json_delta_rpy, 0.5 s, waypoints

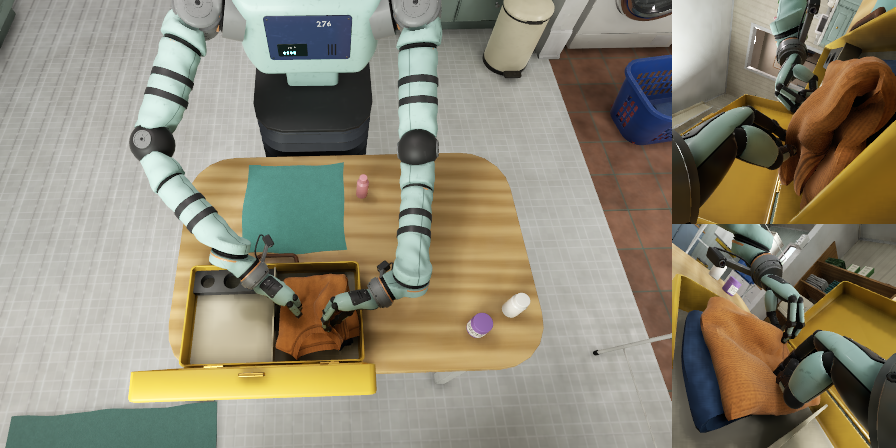R 645 -34 41, 27 40 -88, 63 62 47, 0, tips 18 37 68, 16 34 101, 5 36 62. L 683 37 63, 45 -45 -78, -7 85 -53, 0, tips 15 -37 102, 18 -50 106, 2 -47 104. Base. Camera 915 36 981, -46 2 -89, 3 100 1

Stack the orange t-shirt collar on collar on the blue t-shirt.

{"right": {"position": {"x": -0.4, "y": -0.9, "z": -2.5}, "rotation": {"roll": -0.2, "pitch": 0.1, "yaw": 0.1}, "thumb": {"thumb_x": 0.4, "thumb_y": 0.4, "thumb_z": -0.3}, "index": {"index_x": 2.5, "index_y": -9.9, "index_z": -5.0}, "middle": {"middle_x": 0.0, "middle_y": -0.1, "middle_z": 0.6}}, "left": {"position": {"x": 0.7, "y": 12.4, "z": -4.2}, "rotation": {"roll": -0.4, "pitch": 0.1, "yaw": 0.1}, "thumb": {"thumb_x": 3.7, "thumb_y": -29.5, "thumb_z": -19.0}, "index": {"index_x": -1.4, "index_y": 26.1, "index_z": -14.3}, "middle": {"middle_x": 1.8, "middle_y": 10.8, "middle_z": -5.9}}, "base": {"forward": -0.4, "left": 0.0, "turn_left": 0.0}}
